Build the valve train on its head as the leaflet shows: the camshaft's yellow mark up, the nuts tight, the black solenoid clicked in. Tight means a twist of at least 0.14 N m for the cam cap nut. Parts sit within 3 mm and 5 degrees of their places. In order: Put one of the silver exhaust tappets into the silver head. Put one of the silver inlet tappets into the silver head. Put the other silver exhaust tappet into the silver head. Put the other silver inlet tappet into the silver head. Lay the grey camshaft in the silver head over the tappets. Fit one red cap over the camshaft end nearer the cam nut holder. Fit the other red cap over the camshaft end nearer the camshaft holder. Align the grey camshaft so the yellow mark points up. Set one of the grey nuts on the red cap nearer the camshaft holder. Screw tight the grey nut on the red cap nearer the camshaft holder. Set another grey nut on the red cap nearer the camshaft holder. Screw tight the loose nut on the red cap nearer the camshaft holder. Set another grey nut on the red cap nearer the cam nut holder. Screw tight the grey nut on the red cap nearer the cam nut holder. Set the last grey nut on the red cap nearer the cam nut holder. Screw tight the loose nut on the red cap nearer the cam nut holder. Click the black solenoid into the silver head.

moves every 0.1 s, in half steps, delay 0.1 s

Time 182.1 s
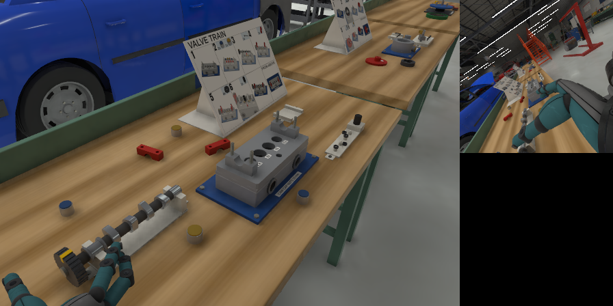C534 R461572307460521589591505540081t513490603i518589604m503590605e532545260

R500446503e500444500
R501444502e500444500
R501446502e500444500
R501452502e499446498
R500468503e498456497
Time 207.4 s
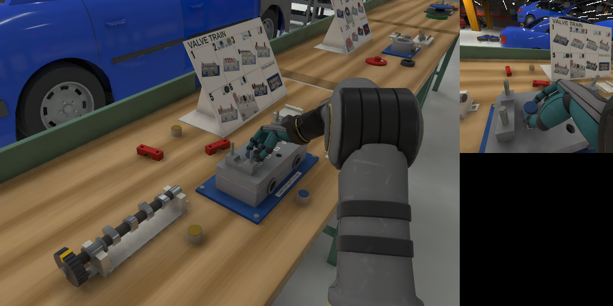C534 R519611414443579480469502595012t513522604i515556605m506538552e540544330

R500500500
hold
Rt501514496i501484495
Rt500504499i500495499
Rt500499500i500501500
Rt500499500i500501500
Rt500498500i500502500
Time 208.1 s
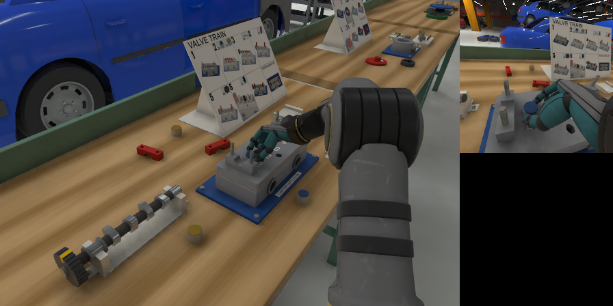C534 R519611414443579480469502595014t513521604i514557606m506538552e540544330

Rt500498500i500502500
R498500501t500494500i500507500m500499502
Rt499488500i499514500m500499505
Rt499490500i498515499
Ri498513499m500500505
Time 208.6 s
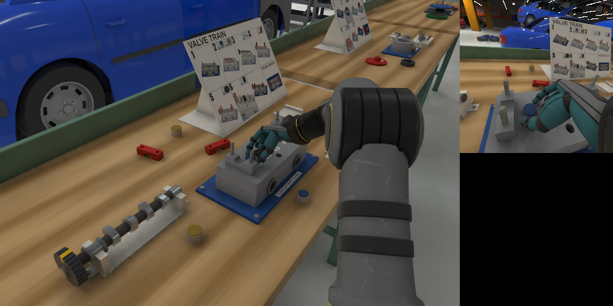C534 R519611414443579480469502595023t513515604i514564606m506537554e540544330

Rm500500505
hold
Rm499499503
R500492500i499500500
R502482499t500502500i500497500
